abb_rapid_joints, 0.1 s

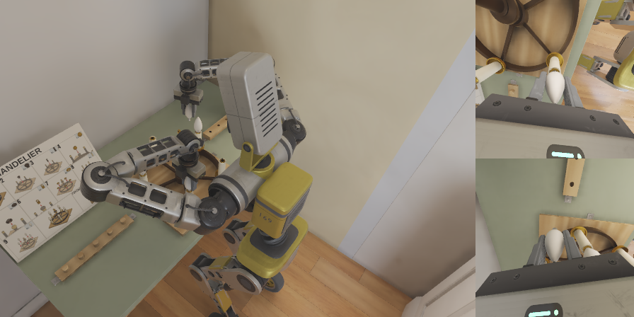R joints 112 35 -112 84 -71 84 115, 505 -188 182, 0 0 -100, -94 -34 0, 33. L joints 116 35 -95 139 -69 81 12, 241 94 185, 0 0 -100, -100 0 0, 32. Torso joints 331. Base. Camera -284 627 1147, 36 -57 -74, -79 -61 8
T_ROB_R: MoveAbsJ [112.4,34.9,-111.6,84.5,-71.2,83.9,115.2], vmax, fine, tool0;
T_ROB_R: g_MoveTo 32.5;
T_ROB_L: MoveAbsJ [115.8,35.0,-95.4,139.4,-68.6,80.7,11.8], vmax, fine, tool0;
T_ROB_L: g_MoveTo 32.4;
Set_torso [331.1];
Set_base [0.0,0.0,0.0];

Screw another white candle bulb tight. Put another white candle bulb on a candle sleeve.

T_ROB_R: MoveAbsJ [111.7,27.2,-109.8,80.0,-69.6,84.4,118.6], vmax, fine, tool0;
T_ROB_R: g_MoveTo 23.1;
T_ROB_L: MoveAbsJ [112.9,35.4,-93.2,139.7,-70.2,82.3,-13.3], vmax, fine, tool0;
T_ROB_L: g_MoveTo 0.0;
Set_base [0.1,0.0,0.0];
